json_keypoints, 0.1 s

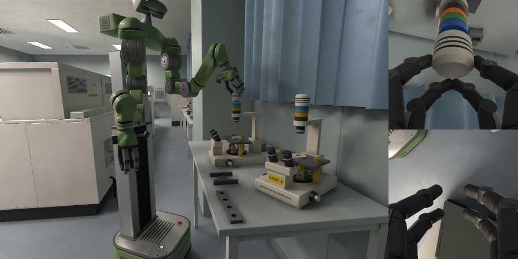R 252 -492 917, 0 1 -100, 83 -56 0, 26, tips 19 -21 147, 18 21 147, -18 21 147, -18 -21 146. L 566 83 1199, 39 37 -84, -69 73 0, 45, tips 19 30 146, 18 -31 146, -18 -6 146, -18 4 146. Base. Camera 777 -1090 1195, -38 91 -17, 92 38 -2
{"right": {"points": [251.4, -492.6, 1036.9, 232.3, -478.7, 917.0, 270.8, -504.6, 916.8], "thumb": [18.6, -21.1, 146.6], "index": [18.4, 21.3, 146.5], "middle": [-18.4, 20.9, 146.8], "ring": [-18.4, -21.1, 146.5]}, "left": {"points": [518.8, 38.0, 1300.3, 543.4, 106.6, 1199.4, 588.2, 59.1, 1199.2], "thumb": [18.7, 30.0, 146.0], "index": [18.4, -31.3, 145.8], "middle": [-18.4, -5.9, 146.3], "ring": [-18.4, 3.8, 146.4]}, "base": [0.0, 0.0, 0.000]}

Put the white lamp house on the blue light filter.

{"right": {"points": [251.6, -492.3, 1036.9, 232.5, -478.4, 917.0, 271.0, -504.4, 916.9], "thumb": [18.7, -21.4, 146.6], "index": [18.4, 21.3, 146.3], "middle": [-18.4, 21.4, 146.7], "ring": [-18.4, -21.3, 146.4]}, "left": {"points": [520.2, 39.3, 1294.8, 548.9, 102.5, 1193.7, 583.7, 65.6, 1193.3], "thumb": [18.6, 9.2, 139.5], "index": [18.4, -2.0, 135.7], "middle": [-18.4, 23.8, 128.4], "ring": [-18.4, -25.3, 127.9]}, "base": [0.0, -0.1, 0.000]}
